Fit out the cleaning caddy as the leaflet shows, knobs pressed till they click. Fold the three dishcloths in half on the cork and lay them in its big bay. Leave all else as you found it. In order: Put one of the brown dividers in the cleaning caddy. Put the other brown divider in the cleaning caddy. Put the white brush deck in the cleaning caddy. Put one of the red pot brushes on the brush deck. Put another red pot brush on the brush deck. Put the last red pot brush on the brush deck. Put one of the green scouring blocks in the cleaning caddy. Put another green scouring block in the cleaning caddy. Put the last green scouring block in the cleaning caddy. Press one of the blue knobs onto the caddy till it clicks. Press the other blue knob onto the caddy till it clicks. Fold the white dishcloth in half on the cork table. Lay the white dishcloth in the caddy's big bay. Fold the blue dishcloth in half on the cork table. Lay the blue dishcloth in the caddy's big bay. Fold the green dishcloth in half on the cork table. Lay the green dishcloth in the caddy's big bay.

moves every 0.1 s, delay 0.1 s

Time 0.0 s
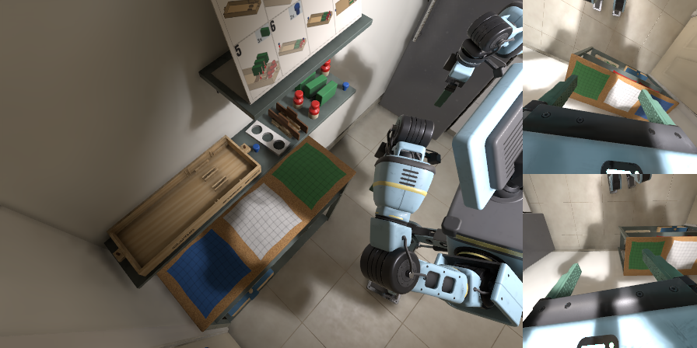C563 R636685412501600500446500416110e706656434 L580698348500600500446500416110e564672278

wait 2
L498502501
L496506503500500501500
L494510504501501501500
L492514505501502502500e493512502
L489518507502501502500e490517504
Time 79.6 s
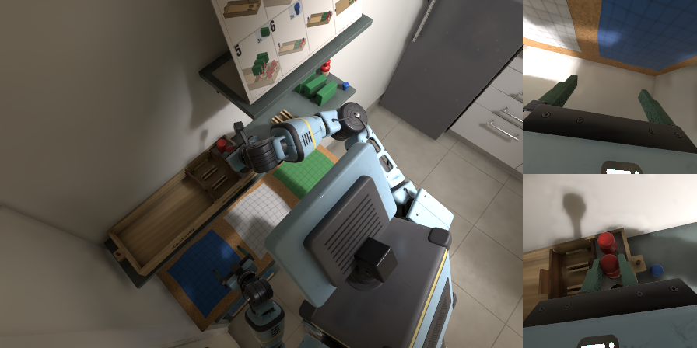C563 R466707375450571550571500570029e557686387 L456781303442557558429500429110e505797212

R500505500
R500506500
R500506500
hold
R500500500
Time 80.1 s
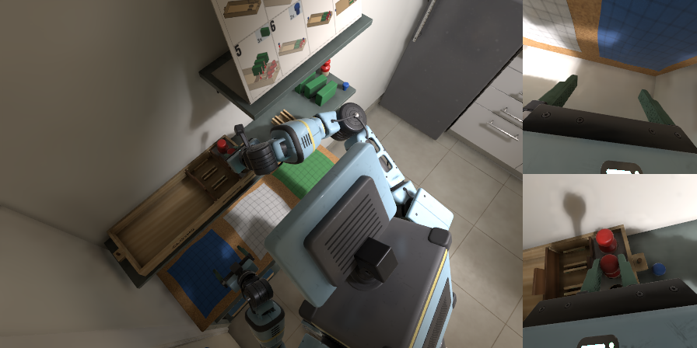C563 R466709375450570550571500570029e557687388 L456781303442557558429500429110e505797212

hold
hold
hold
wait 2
R500500500500500500512
hold
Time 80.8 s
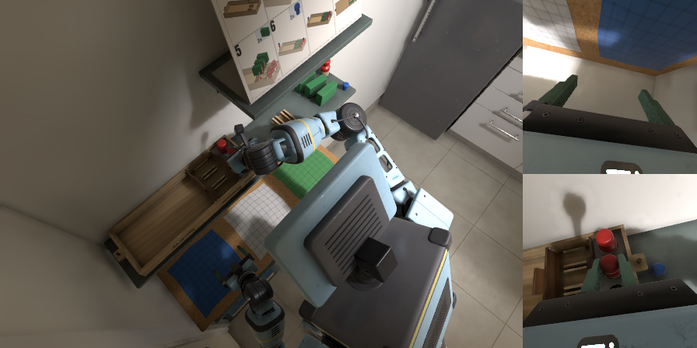C563 R466709375450571550571500570033e557687388 L456781303442557558429500429110e505797212

hold
hold
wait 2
R505493495
R510486490
R512483488
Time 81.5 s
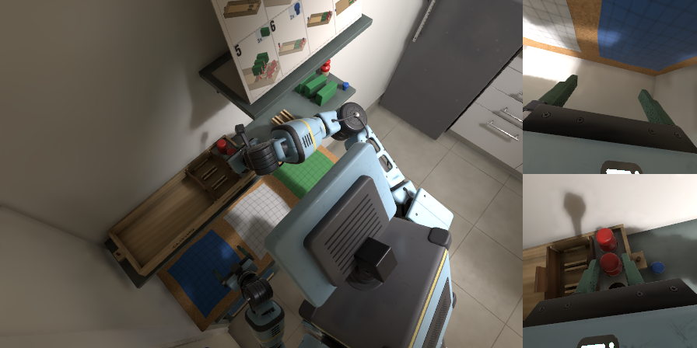C563 R468706373450571550571500570041e557685387 L456781303442557558429500429110e505797212

R511485489
R507491493
hold
hold
hold
hold
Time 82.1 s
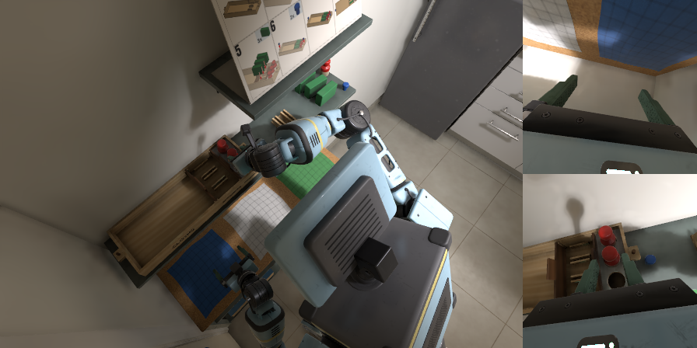C563 R471702370450571550571500570041e558683387 L456781303442557558429500429110e505797212

R514500516500500499509
R528500533
R535500541
R535500540
R534500538e543509519
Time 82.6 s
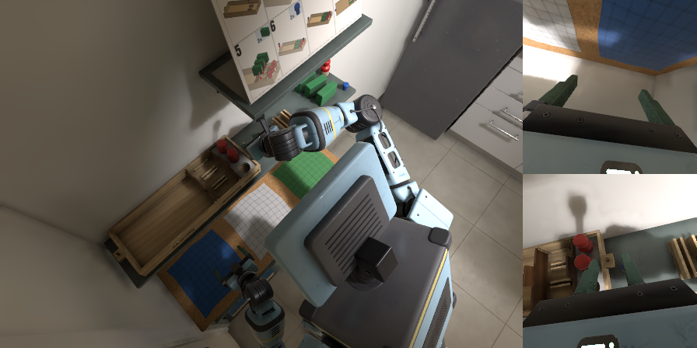C563 R484702386450571550571500570044e573687397 L456781303442557558429500430110e505797212

R534500538e543509516
R534500539e541511513
R534500539e540513511
R534501539e540515509
R534500538e540513506
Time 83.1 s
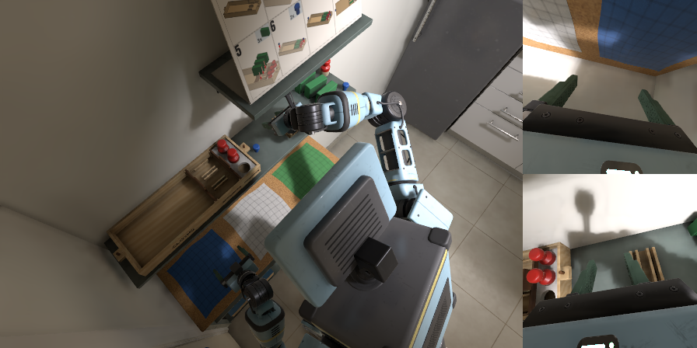C563 R502702407450571550571500571050e596694404 L456780303442557558429500430110e505797212

R534501539
R534500539
R534500539
R534500539
R534500539
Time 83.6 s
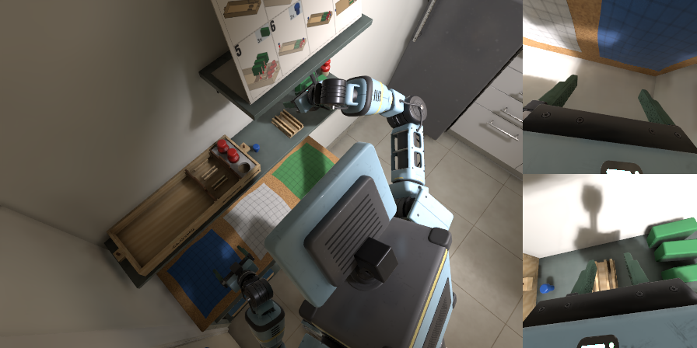C563 R521702428450571550571500571050e615701405 L456781303442557558429500430110e505796212

R534500538
R534500539
R534500539
R534500539
R534500538
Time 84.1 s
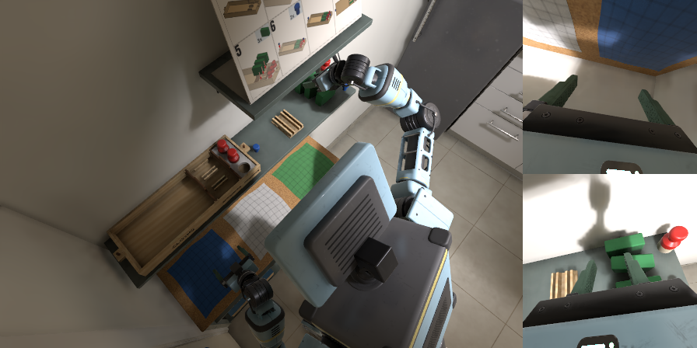C563 R539702449450571550571500571050e627707403 L456781303442557558429500429110e505796212

R534501538
R532501537
R526503532
R518505526
R514506523e501498499
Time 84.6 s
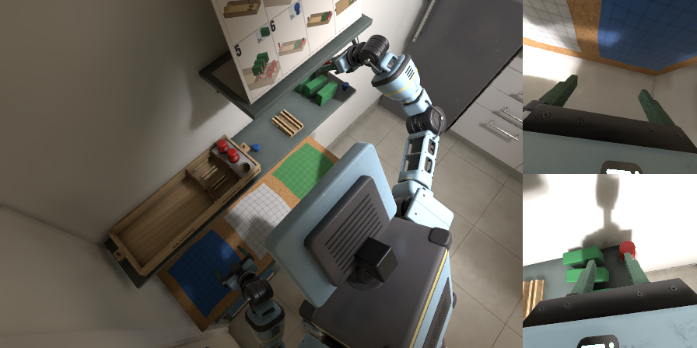C563 R554704467450571550571500571050e631709401 L456781303442557558429500429110e505796212

R513505521e501496499
R509503513500501500500e499498501
hold
hold
R499499499500500500500
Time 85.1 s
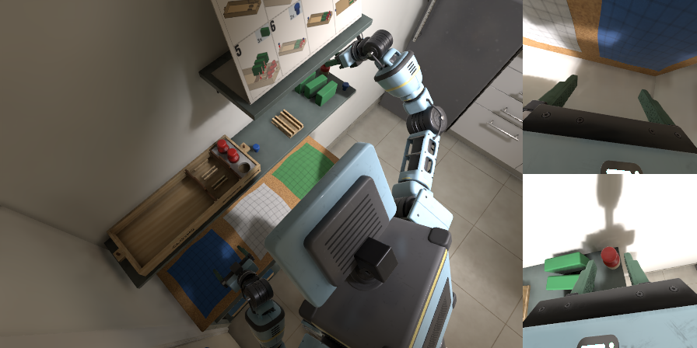C563 R557705473451571550571500570050e631709401 L456781303442557558429500429110e505797212

R499500500500500500496
R497504503
R494509506
R493510507
R492510506
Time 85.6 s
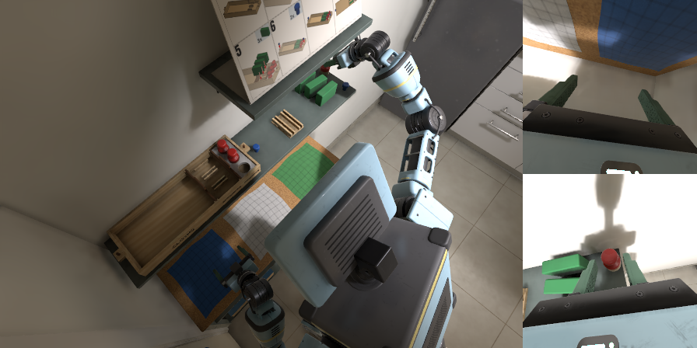C563 R555708475451571550571500570046e630709402 L456781303442557558429500429110e505797212

R492509506
R493509506
R496506504
hold
hold
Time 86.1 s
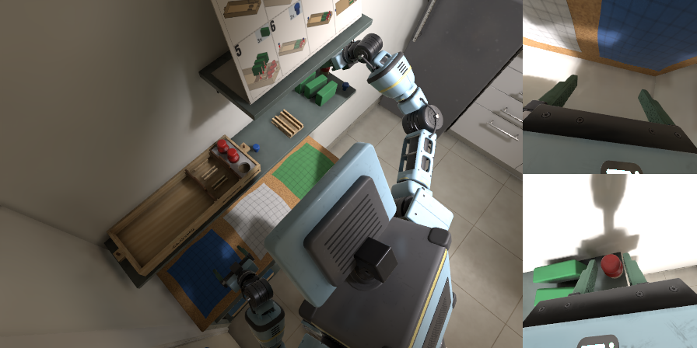C563 R552712477451571550571500570046e628709402 L456781303442557558429500429110e505797212

hold
R500499500500499500494
hold
R500500500500500500494
hold
R500500500500500500494
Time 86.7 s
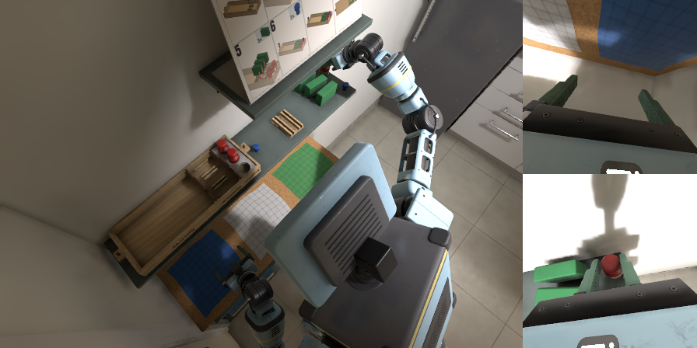C563 R552711477451571550571500571034e628709402 L456781303442557558429500429110e505797212

hold
R500500500500500500494
hold
R500500500500500500494
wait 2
R500491501
R501480500501500501500
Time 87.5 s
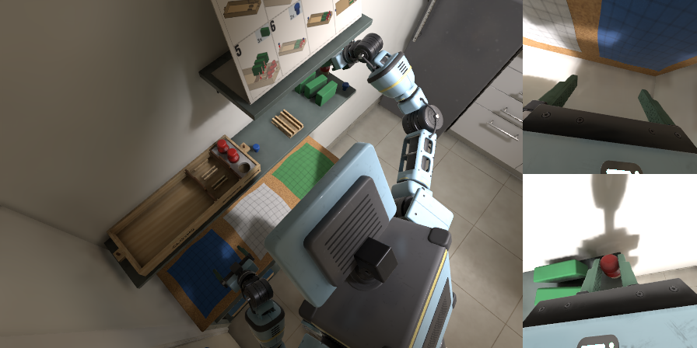C563 R552711477451571550571500571029e627708403 L456781303442557558429500429110e505797212

R505468493
R508463485
R505468473
R499479463
R490489460
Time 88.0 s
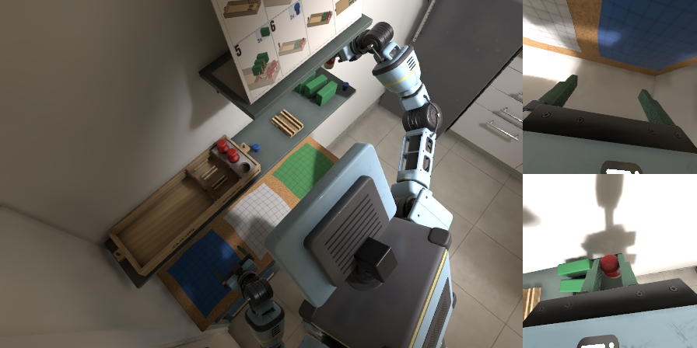C563 R554695469450570551571500571029e628706402 L456781303442557558429500429110e505797212

R483497461
R479501462
R478502462e499497500
R478501461e497493500
R479500461
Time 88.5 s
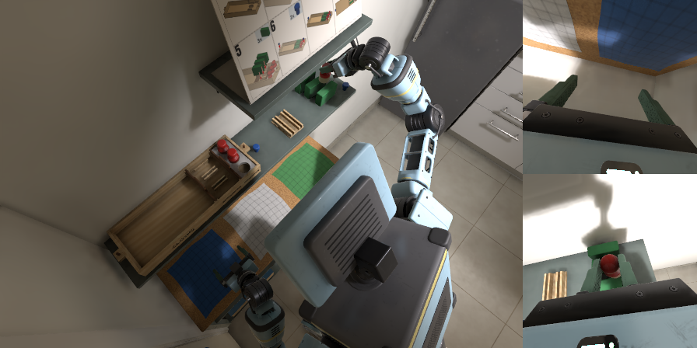C563 R545694448450570551571500570029e628705402 L456780303442557558429500429110e505796212

R479501461
R478501462
R473501463
R468501464
R466501464
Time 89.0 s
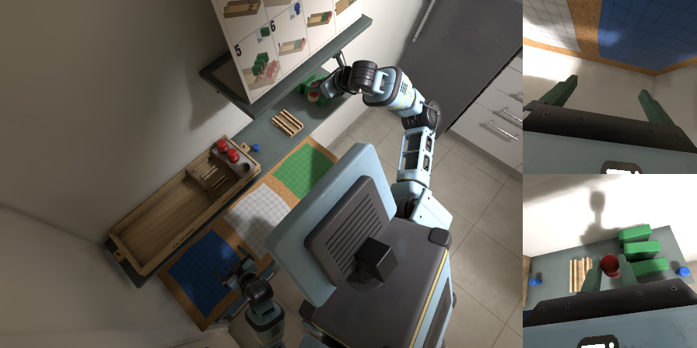C563 R532694427450570551571500571029e620701403 L456781303442557558429500429110e505797212

R465501464e471484502
R465501464e469481500
R466501463
R466501464
R465501464
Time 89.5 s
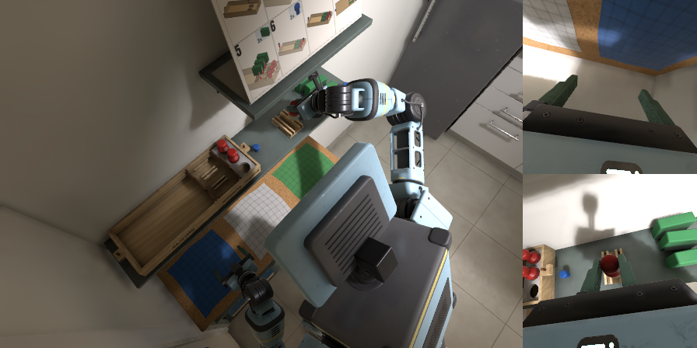C563 R514695407450571550571500570029e603692403 L456781303442557558429500429110e505796212

R465501464
R466502464e460484490
R466501464e462484488
R466501464e461486486
R466501464e459488483
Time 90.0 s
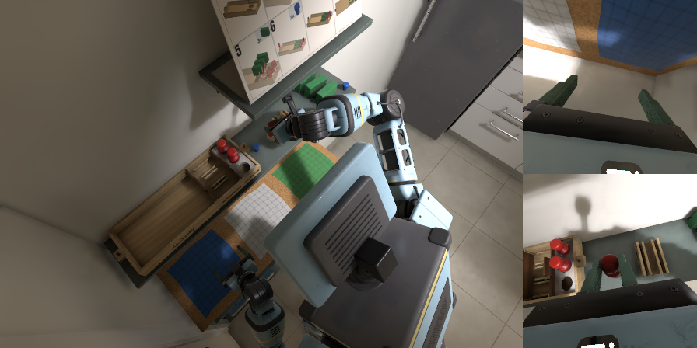C563 R495696388450571550571500571029e581684398 L456781303442557558429500429110e505797212

R466502464e460489481
R466501464
R467501465
R475502474
R485504484
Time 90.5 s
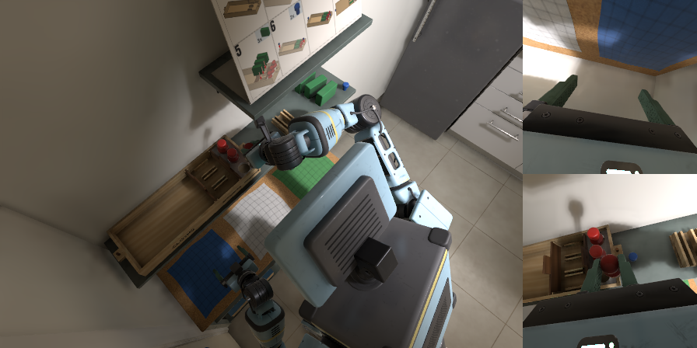C563 R478697368450571550571499571029e561680387 L456781302442557558429500429110e505797212

R493508494
R498511499
R500508500
hold
hold
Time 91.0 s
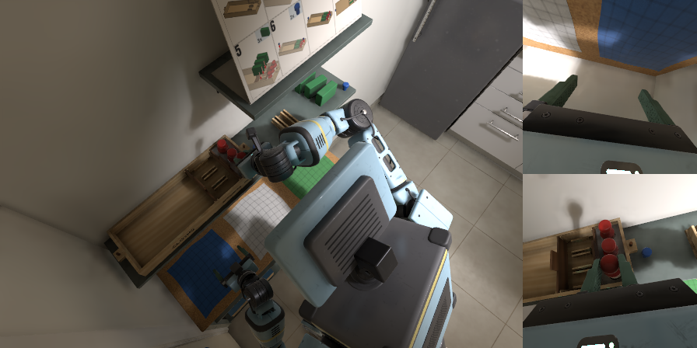C563 R475700366450570550571500571029e559681386 L456781303442557558429500429110e505797212

hold
R500502500
R500504500
R500505500
R500505500
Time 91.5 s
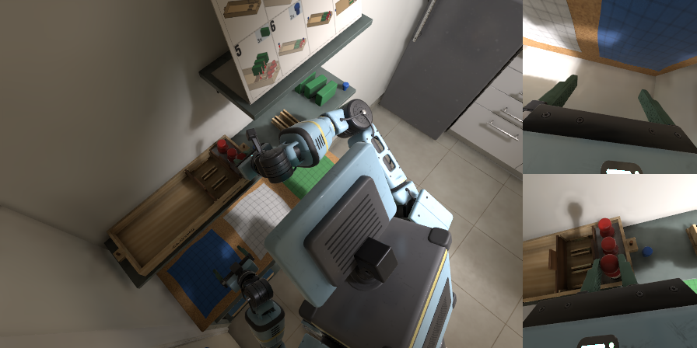C563 R475702366450571550571500571029e559682387 L456781303442557558429500429110e505797212

R500506500
R500506500
R500506500
R500505500
R500505500
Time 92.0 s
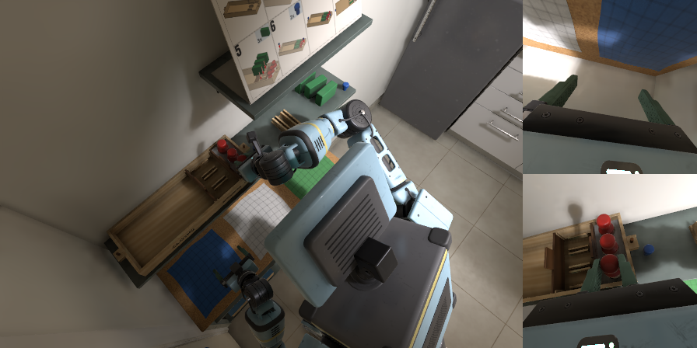C563 R475705366450570550571500571029e559683387 L456781303442557558429500429110e505797212

R500506500
R500506500
R500506500
R500505500
R500505500
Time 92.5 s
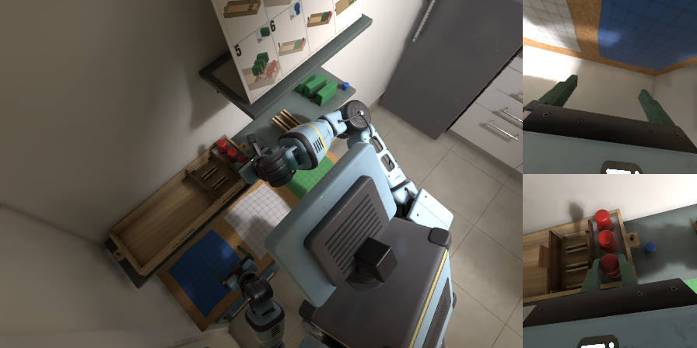C563 R475708366450571550571500571029e559685388 L456781303442557558429500429110e505797212

R500505500
R500505500
R500503500
R500500500
hold
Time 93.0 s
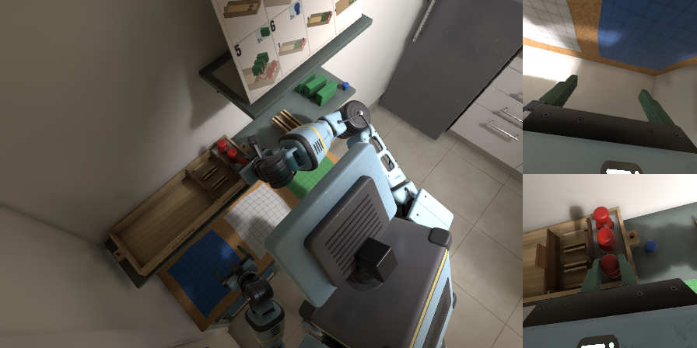C563 R475709366450570550571500571029e559685388 L456781303442557558429500429110e505797212

hold
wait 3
R500500500500500500515
hold
hold
hold
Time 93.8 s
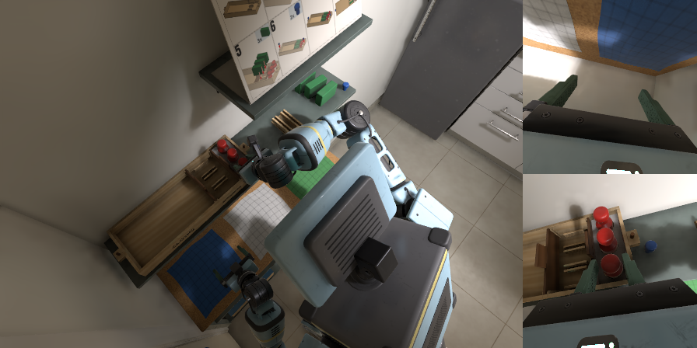C563 R475709366450571550571500571044e559685388 L456781303442557558429500429110e505797212

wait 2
R505493495
R510486490500501500500
R512483488
R511485488
R506491493
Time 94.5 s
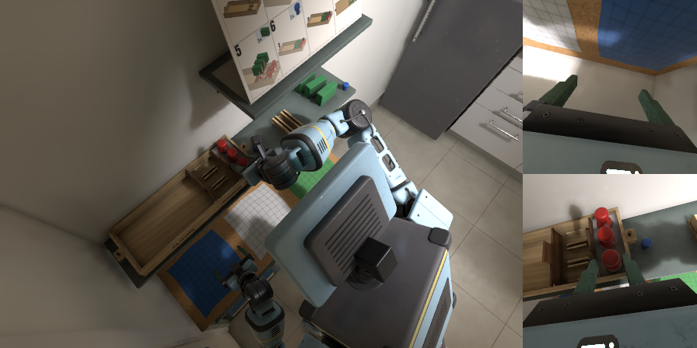C563 R479703362450570551571500570044e559682387 L456781302442557558429500429110e505797212

R502497498
hold
hold
hold
R511500515
R522500530499500500500
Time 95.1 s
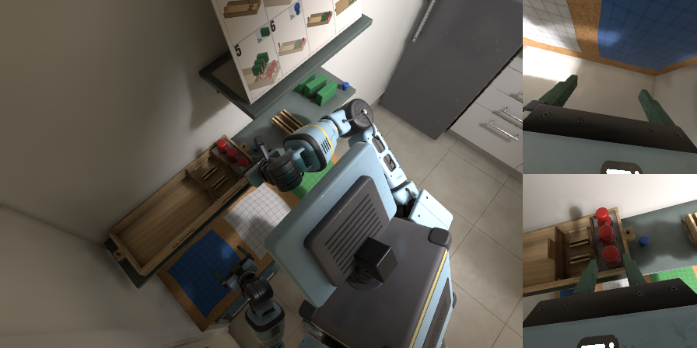C563 R481702363451570551571500570044e562682388 L456781302442557558429500429110e505797212

R528500536
R527499535
R526499534e537508517
R526500534e538508515
R527499534
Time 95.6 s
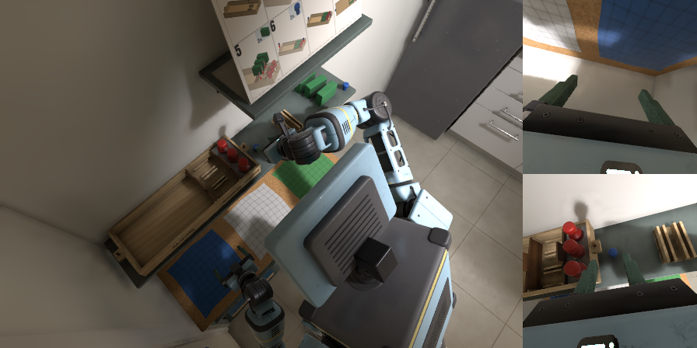C563 R496702382450571550571500570044e581687399 L456781302442557558429500430110e505797212

R527499535500499499540
R526501539500500499540
R524502543500500500540
R524502545500500500540
R524503546500500500530e536513503
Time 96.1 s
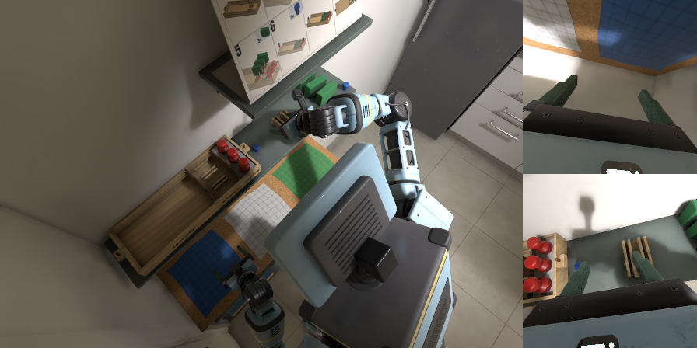C563 R510702404450571550571500571090e601696404 L456781303442557558429500430110e505797212

R524502546
R524502545
R524503545
R524502545
R524502545
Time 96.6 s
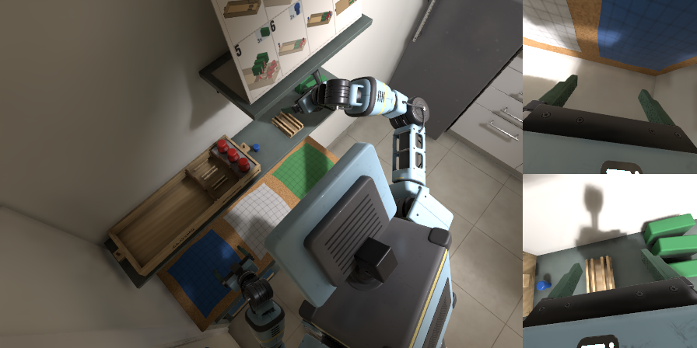C563 R522703428450571549571500571106e616703405 L456781303442557558429500430110e505797212

R524502545
R524502545
R523503544
R518506539
R512509530
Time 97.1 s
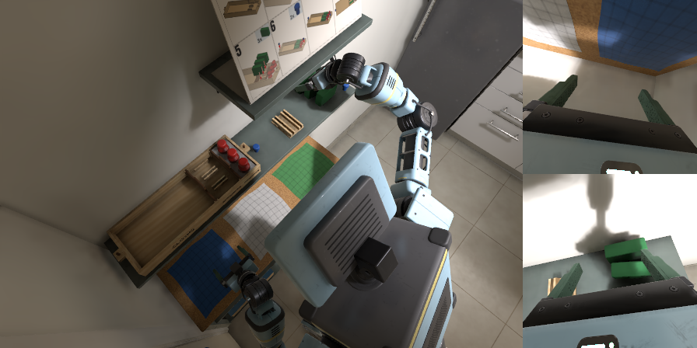C563 R534705452450571549571501571106e623707404 L456781303442557558429500429110e505797212

R507507517
hold
R500500500
hold
hold
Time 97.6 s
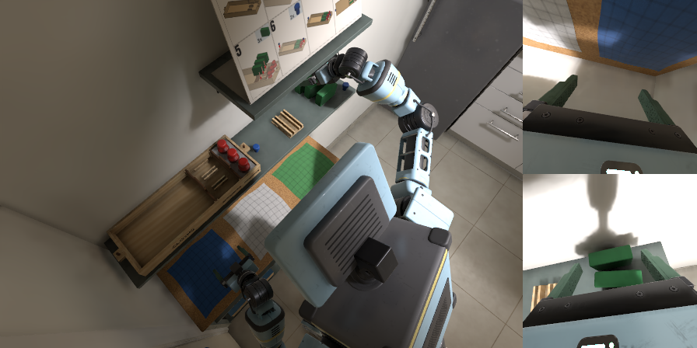C563 R536707456450571550571500571106e624708404 L456781303442557558429500429110e505797212

hold
R497504502e499498500
R494508505e498496500
R493509507e497499501
R493509507
R493510506501501500500
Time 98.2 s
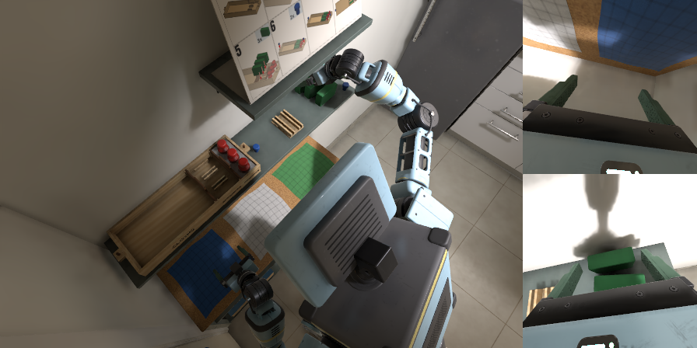C563 R534710459450571550571500571106e623707404 L456780303442557558429500429110e505796212

R494509505
R496505503
R499502502
hold
hold
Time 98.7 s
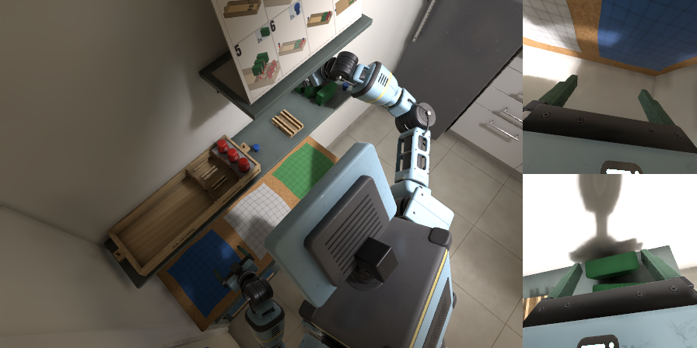C563 R531713461451571551571500570106e622708404 L456781303442557558429500429110e505796212

R500500500500500500497
hold
R500500500500500500497
hold
R500499500500500500497
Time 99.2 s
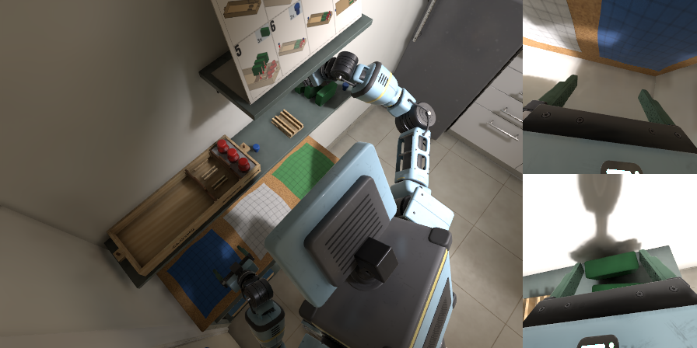C563 R531713461451571551571500570100e622708404 L456781303442557558429500429110e505796212

hold
R500500500500500500497
hold
R500500500500500500497
hold
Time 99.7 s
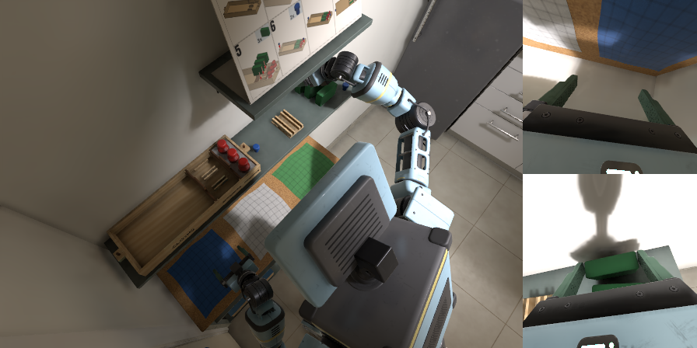C563 R531713461451571551571500570091e622708404 L456781303442557558429500429110e505796212

R500500500500500500497
hold
R500500500500500500497
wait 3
R500489499500499500500
R497480495
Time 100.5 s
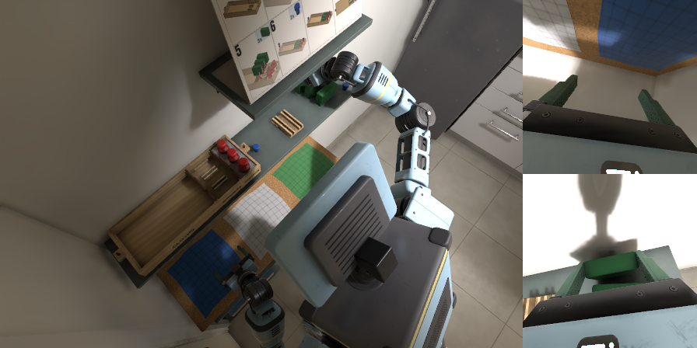C563 R531713461451571551571500570087e621707404 L456781303442557558429500429110e505796212

R484479483
R471485471
R464486464
R465487462e476485501
R471489461
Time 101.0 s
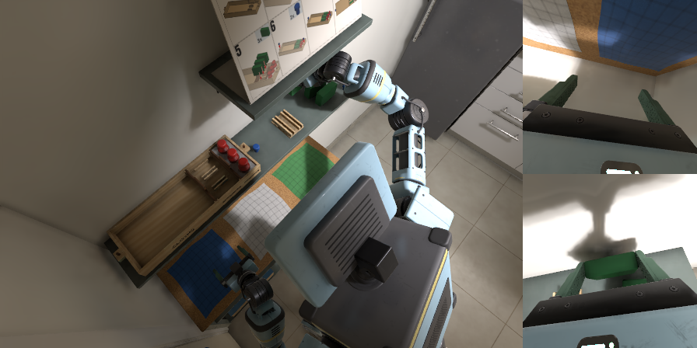C563 R519703448450571550571500571087e611702405 L456781303442557558429500429110e505796212

R478491459
R480491458
R480491458
R479492458
R479492458e478486496
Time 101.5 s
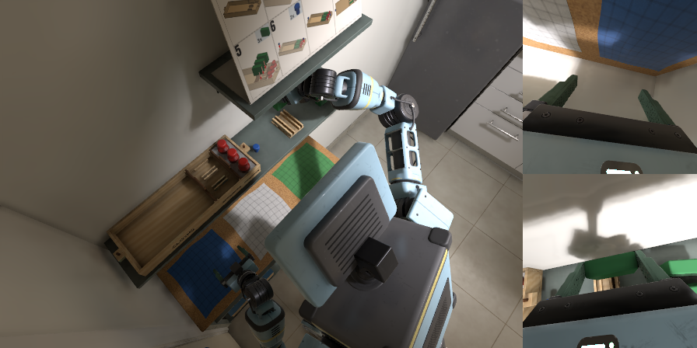C563 R507698425450571550571500570087e600696405 L456781303442557558429500429110e505797212

R480491457e476483494
R480491457e475483493
R480492458
R480492459
R480491458
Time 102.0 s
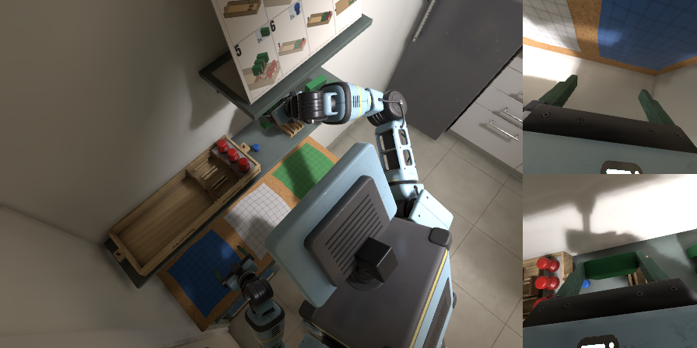C563 R497694402450571550571500570087e586688400 L456781303442557558429500429110e505796212

R479492458
R474495461
R468498465e465487481
R465500467e465487478
R466500467
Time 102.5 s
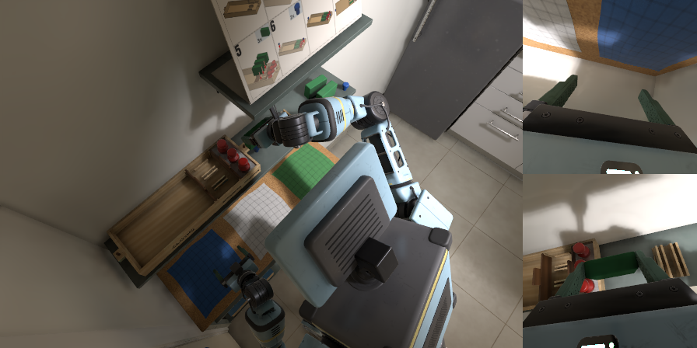C563 R482691381451571550571500570087e568680391 L456781303442557558429500429110e505797212

R467500467
R466500467
R466500467
R465501469
R458503479
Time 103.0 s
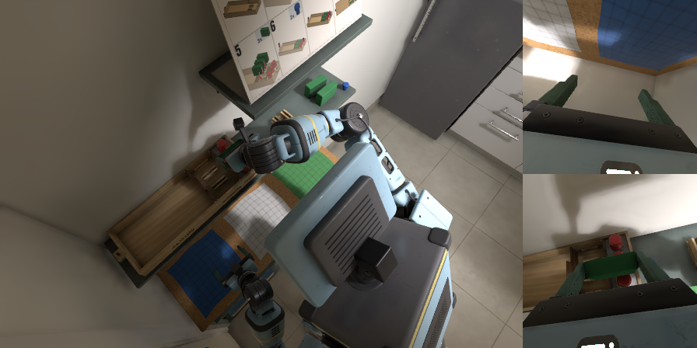C563 R464691363451571550571500570087e549677375 L456781303442557558429500429110e505797212

R453505493
R461507507
R473509517
R480509522
R483510521
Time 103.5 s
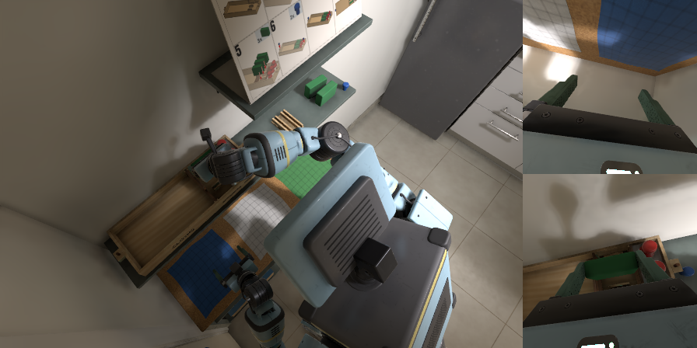C563 R445694364451571550571499570087e538681365 L456781303442557558429500429110e505797212

R489515513
R495519505
R499522501
R501520500
R501513500
